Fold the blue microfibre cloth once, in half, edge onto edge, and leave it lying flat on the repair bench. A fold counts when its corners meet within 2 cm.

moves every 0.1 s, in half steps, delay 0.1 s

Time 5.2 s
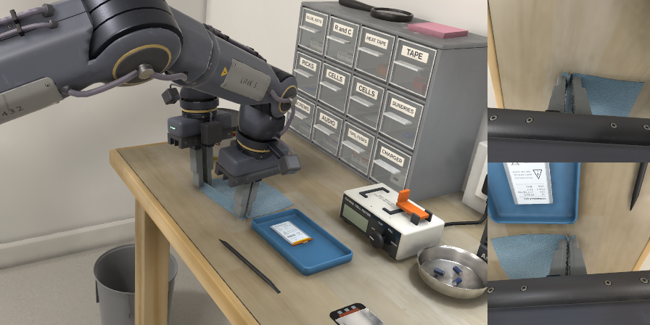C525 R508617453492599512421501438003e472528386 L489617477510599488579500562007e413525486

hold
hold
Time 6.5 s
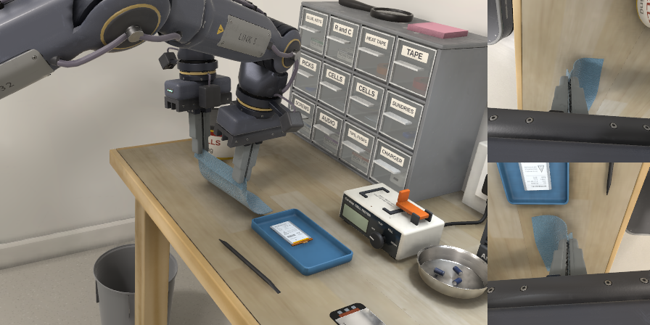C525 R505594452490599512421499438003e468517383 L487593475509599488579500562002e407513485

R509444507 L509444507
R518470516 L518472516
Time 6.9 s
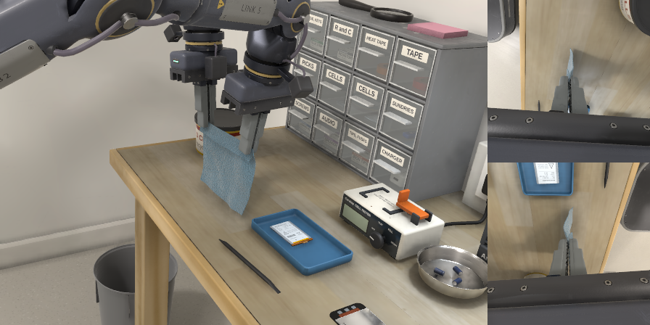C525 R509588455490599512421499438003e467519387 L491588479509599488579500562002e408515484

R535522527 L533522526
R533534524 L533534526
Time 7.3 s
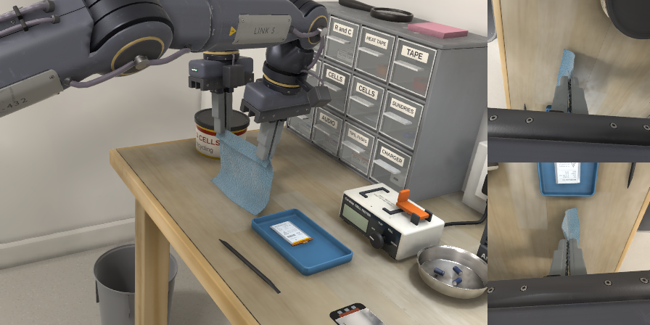C525 R517595461490599512421499438003e468532397 L498595484509599488579500562002e415525482

R516550514505500491500 L516550516507500491500
R509548507505500493500 L509548509
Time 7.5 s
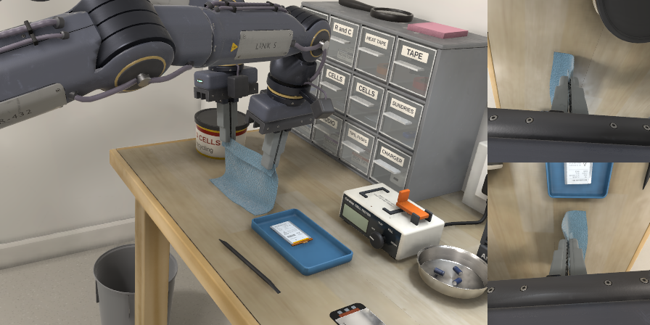C525 R519601462493599513421502438003e468535398 L500601486512599490579496562002e416528482

R502540502 L504540502
R500522498 L500522500
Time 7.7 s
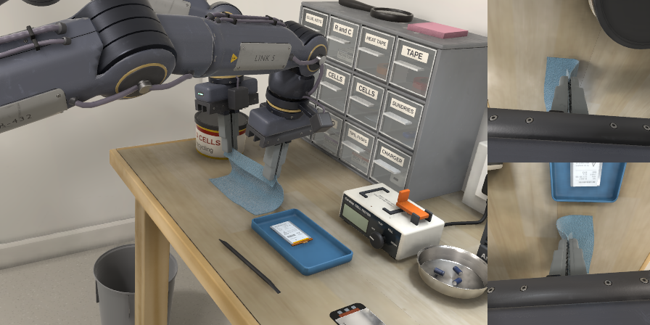C525 R519605463494599514421504438003e469537398 L501605486513599491579496562002e417530483

R498508498
hold
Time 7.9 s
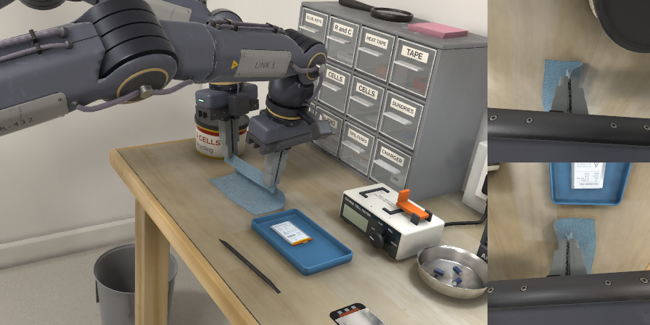C525 R519607463494599514421504438003e469537398 L501606487513599491579495562002e417530483

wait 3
L496498498
hold
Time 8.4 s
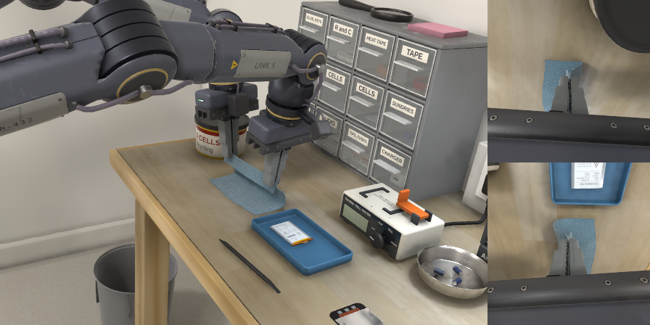C525 R519606463494599514421504438003e469537398 L501606486513599491579495562002e417530483

hold
hold
R489512491500504502500 L493512493500504502500
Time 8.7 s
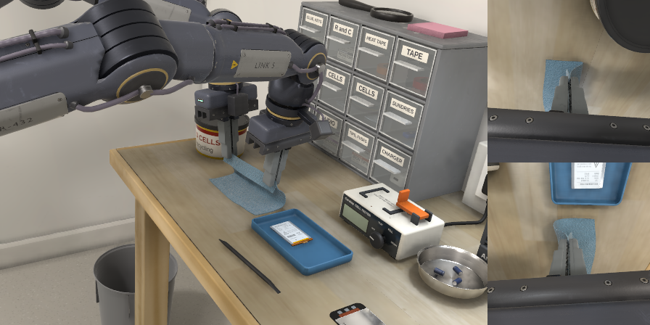C525 R519606463494599514421504438003e469537398 L501606486513599491579495562002e417530483

R482524482498506504500 L486526486498506504500
R479532477498506504500 L484534482496506503500
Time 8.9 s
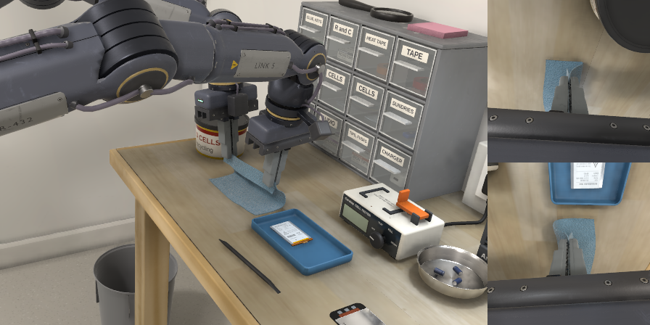C525 R518608462493599514420503440003e470536396 L500608485511599491580496560002e417531483

R480532479498506504500 L486532484496506503500
R489530489 L493528493
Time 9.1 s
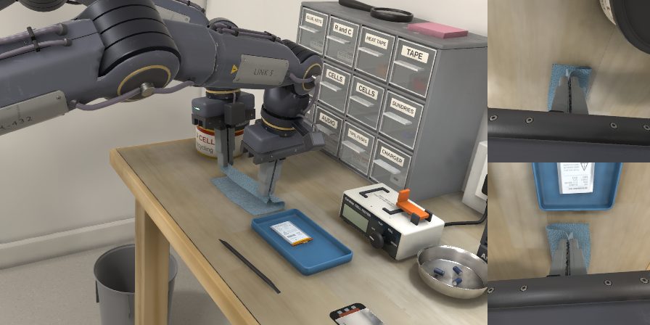C525 R516612460492599513419501441003e471535394 L499612484510599489581499559002e417532484

R500524498 L500524500
R504516502 L503518504
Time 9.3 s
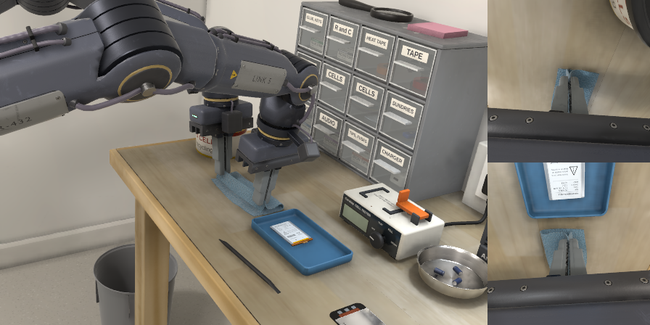C525 R516615459491599513418500442003e471537394 L498615483509599488582500558002e418534484

R504508502 L502510502
L500502502
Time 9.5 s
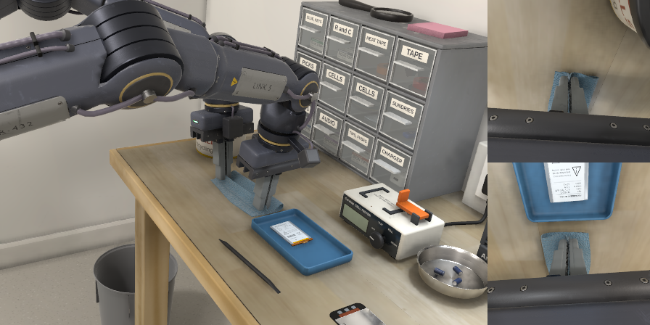C525 R516617459491599513418500442003e471538395 L499617484509599488582500558002e419536483

R498500500
hold
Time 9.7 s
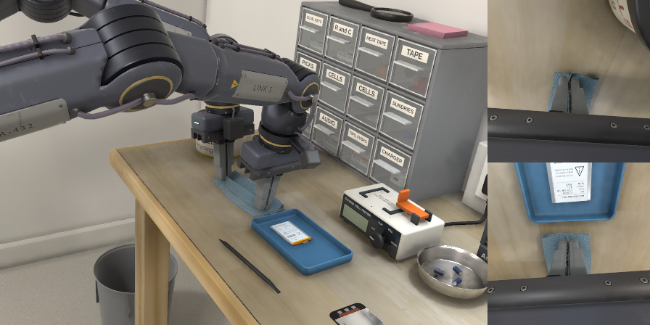C525 R516617459491599513418500442003e471538395 L499617484509599488582499558002e419536483

hold
R496502498500500500509 L496500498500500500510
R494502497500500500520 L494502497500500500520
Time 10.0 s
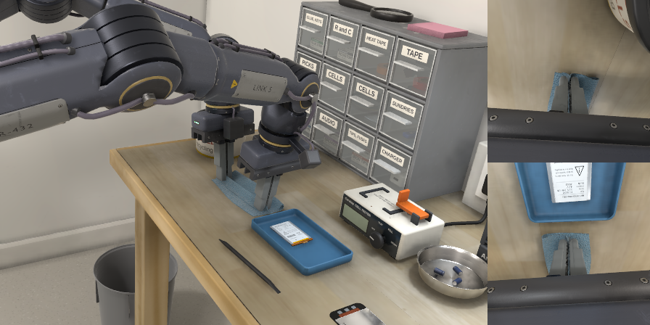C525 R516617459491599513418500442003e471538395 L499617484509599488582500558002e419536483

R493502495 L493502495
R491502493500500500528 L491500493500500500528
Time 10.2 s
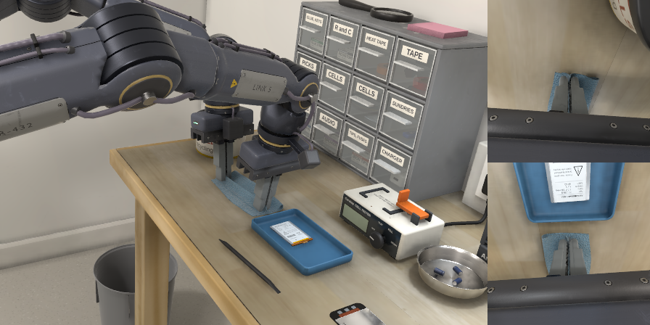C525 R516617459492599513418500442003e471538394 L499617483509599488582499558002e418535484

R489502491 L489500493
R489502493 L489500493
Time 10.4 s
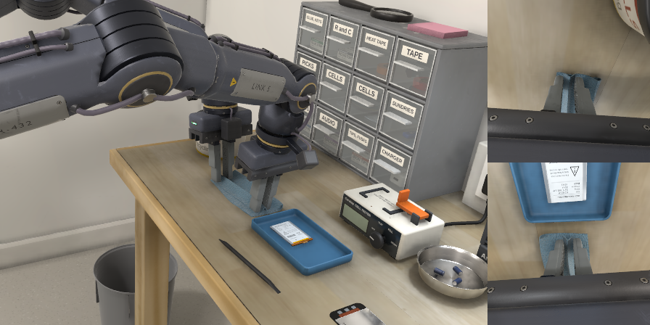C525 R515617458492599513418500442027e471536393 L498617483509599488582499558029e418534484

R489502493 L489500495
R491500493e505502491 L491498495
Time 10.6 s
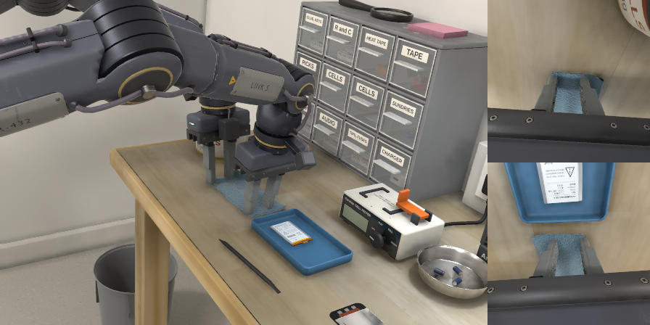C525 R514617458492599513418501442030e471535392 L496617482509599488582499558030e417533484

R493488495 L495486495
R495470495500500500515 L496468498500500500515
